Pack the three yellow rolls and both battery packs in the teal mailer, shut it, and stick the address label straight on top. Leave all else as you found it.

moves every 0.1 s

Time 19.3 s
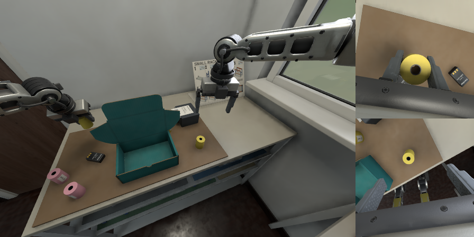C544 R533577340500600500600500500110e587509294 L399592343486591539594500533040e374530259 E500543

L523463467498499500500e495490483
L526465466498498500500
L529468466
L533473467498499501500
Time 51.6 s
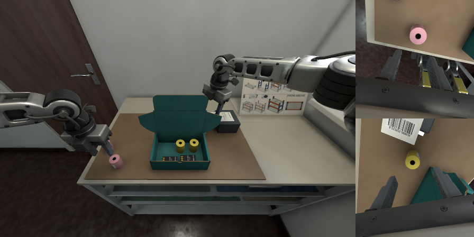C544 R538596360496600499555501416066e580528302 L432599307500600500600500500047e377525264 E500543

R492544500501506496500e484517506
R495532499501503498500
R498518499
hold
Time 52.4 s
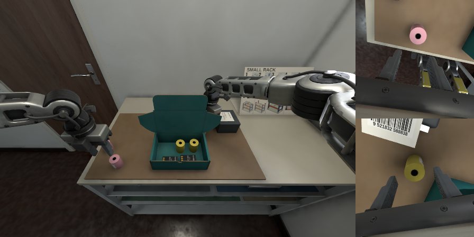C544 R535614360500600500550500413066e575535303 L432599307500600500600500500047e377525264 E500543

R499528499
R499531499
R500528499
R500522500
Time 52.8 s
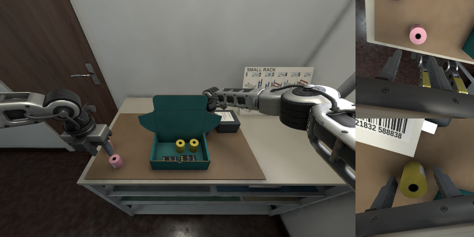C544 R535626359500600500550500413066e572543303 L432599307500600500600500500047e377525264 E500543

R500512500
hold
R500500500
R500500500500500499484
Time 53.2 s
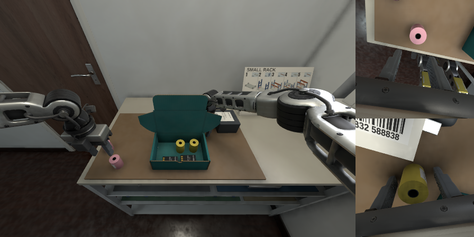C544 R535628359500600500550500413064e571545303 L432599307500600500600500500047e377525264 E500543

hold
R500499500500500500500
hold
R500500500
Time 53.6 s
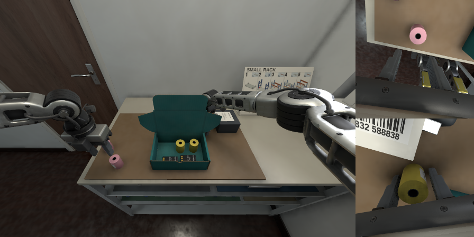C544 R535628359500600500550500413050e571545303 L432599307500600500600500500047e377525264 E500543

R500500500500500500485
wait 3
R500500500500500500494
hold
hold
R500485501
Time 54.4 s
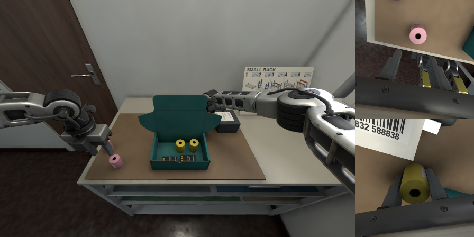C544 R535627359500600500550500413040e571545303 L432599307500600500600500500047e377525264 E500543

R501469502
R504456505500497500500
R509450507499494500500
R512447507498491500500
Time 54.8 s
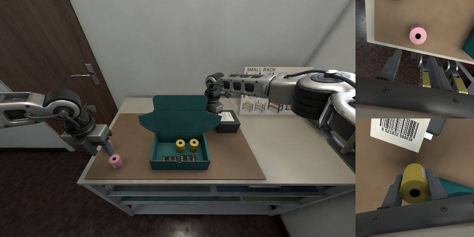C544 R538607362500600499555499417040e575535303 L432599307500600500600500500047e377525264 E500543

R514448503497490499500
R514449493497489499500
R512451483497488500500e519470491
R510454474497488500500
